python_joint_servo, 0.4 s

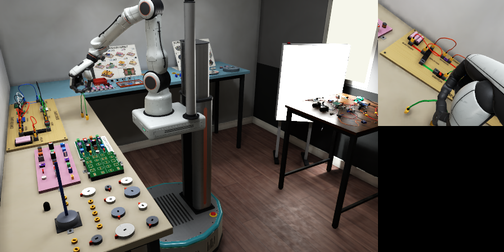R joints 55 -5 128 -120 -51 107, 408 -288 1020, 1 0 -100, 100 0 1, 0, tips 24 58 154, 26 75 156, 9 64 89, -14 61 80, -31 59 72. Torso joints 529. Base. Camera 621 1492 1516, -41 -82 -39, -89 45 -2
arm.servo_j([0.968, -0.079, 2.234, -2.096, -0.885, 1.865])
arm.gripper.move(0.000)
arm.move_thumb(0.024, 0.058, 0.154)
arm.move_index(0.026, 0.075, 0.156)
arm.move_middle(0.009, 0.064, 0.089)
arm.move_ring(-0.014, 0.061, 0.080)
arm.move_little(-0.031, 0.059, 0.072)
torso.move(0.529)
base.move(0.000, 0.000, 0.000)

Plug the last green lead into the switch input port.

arm.servo_j([0.844, -0.140, 2.374, -2.087, -0.734, 1.843])
arm.move_thumb(0.027, 0.075, 0.145)
arm.move_index(0.030, 0.059, 0.146)
arm.move_ring(-0.015, 0.060, 0.080)
arm.move_little(-0.030, 0.059, 0.073)
